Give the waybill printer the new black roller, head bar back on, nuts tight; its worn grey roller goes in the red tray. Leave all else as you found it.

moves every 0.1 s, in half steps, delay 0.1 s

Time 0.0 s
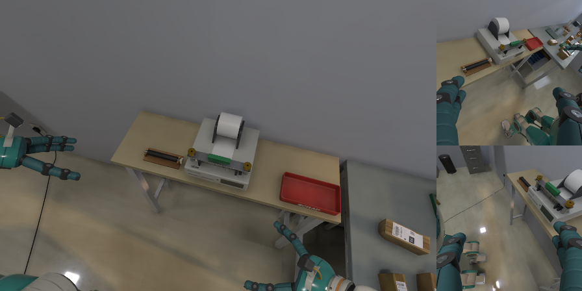C557 R532646268436560548557495582126t500425646i512574647m488574647e599670204 L415625319575563519550465421126t500575645i512426647m488426647e347641260

hold
R500492500e510480489 L500494500
R499476498502500499500e523444468 L499478498502500499500e499486503
R499458498e526416455 L498460496e499472503
R499448498502500499500e520404458 L498448496502500499500e498460505
R500446500502500499500e514408463 L497446499e498456505
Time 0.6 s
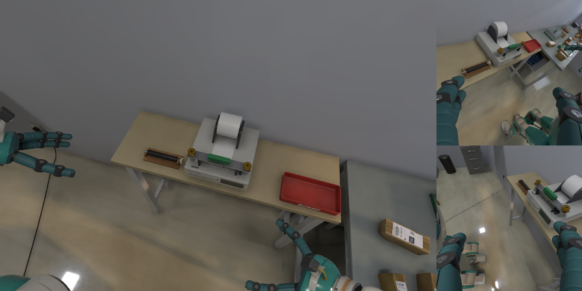C557 R532637268437560549557493582126t500425646i512574647m488574647e604653197 L414617318576562520549465420126t500575645i512426647m488426647e347635261

R500452500e507420466 L499452498e497458503
R500458500e499430468 L500458500500500500500e496460502
R502466499e493436466 L501466502e496462502
R503480501498500501500e489444461 L502478504498500501500e495466498
R502502504496500502500e493466470 L504498505496500502500e498482501
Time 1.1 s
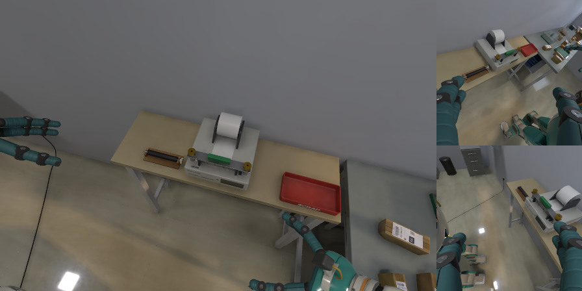C557 R532626268437560549557493582126t500425646i512574647m488574647e603633188 L414606318576562520549465420126t500575645i512426647m488426647e346624262

R501510502 L502506505e502498505
hold
hold
hold
B501500501
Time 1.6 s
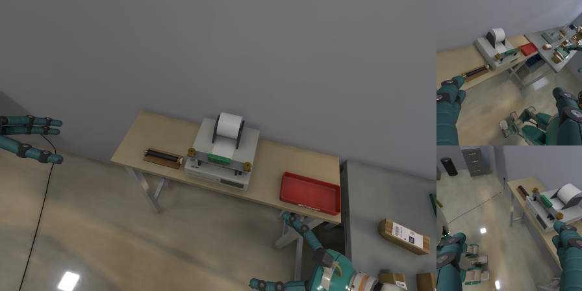C557 R532628268436560548557495582126t500425646i512574647m488574647e603632186 L415607319576562519549464421126t500575645i512426647m488426647e346624262

B507503509
B519509525
R501500506 B531517543
R500502511498500501500 L500504511498500501500 B540522555
B543523558
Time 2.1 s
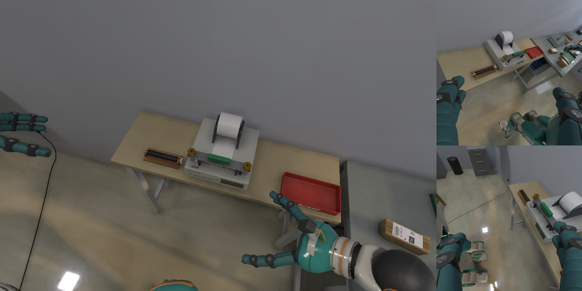C557 R525628288431560541547495588126t500425646i512574647m488574647e605632215 L402607325573563528558465427126t500575645i512426647m488426647e340624261

B540521554
B532516543
B519510527
hold
hold
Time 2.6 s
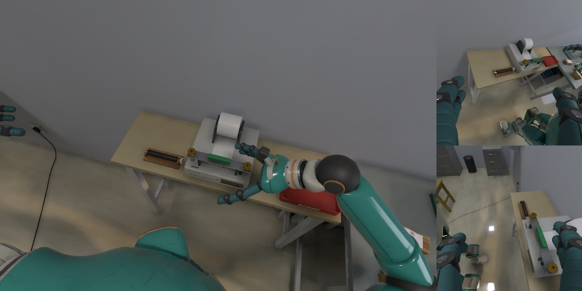C557 R513628312426560530535495594126t500425646i512574647m488574647e602632250 L386607332569563537567464436126t500575645i512426647m488426647e334624259

hold
hold
hold
hold
hold
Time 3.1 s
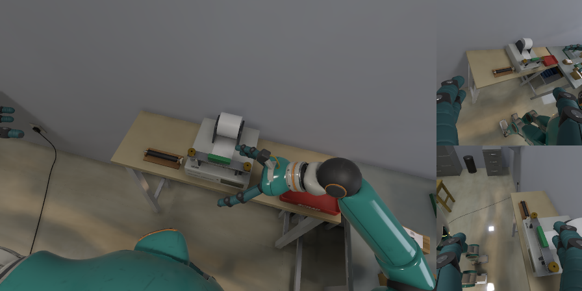C557 R513628311426560531535495593126t500425646i512574647m488574647e602632249 L386607331569563537567464435126t500575645i512426647m488426647e334624259

hold
hold
hold
hold
L501502502503502501500
